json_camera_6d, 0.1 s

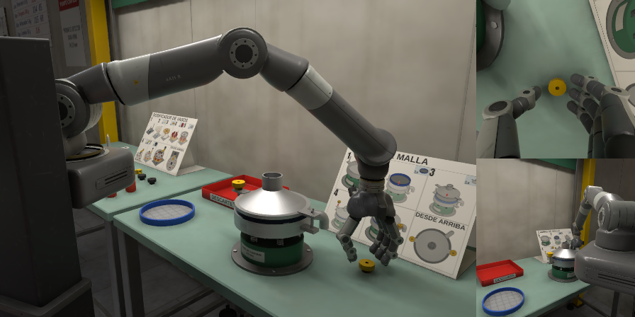R 334 245 974, 2 97 25, 99 -5 14, 51, tips 0 -38 175, 30 36 178, 0 36 178, -30 35 178. Base. Camera 542, -2 -97 -25
{"arm": {"position": [0.334, 0.245, 0.974], "rotation": [-0.148, -0.248, 0.957, 0.989, -0.053, 0.140], "gripper": 0.051, "thumb": [0.000, -0.038, 0.175], "index": [0.030, 0.036, 0.178], "middle": [0.000, 0.036, 0.178], "ring": [-0.030, 0.035, 0.178]}, "base": [0.000, 0.000, 0.000]}

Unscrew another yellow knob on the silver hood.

{"arm": {"position": [0.329, 0.194, 0.964], "rotation": [0.067, -0.254, 0.965, 0.998, 0.001, -0.069], "gripper": 0.050, "thumb": [0.000, -0.038, 0.175], "index": [0.030, 0.036, 0.178], "middle": [0.000, 0.035, 0.178], "ring": [-0.030, 0.035, 0.178]}, "base": [0.000, 0.000, 0.000]}
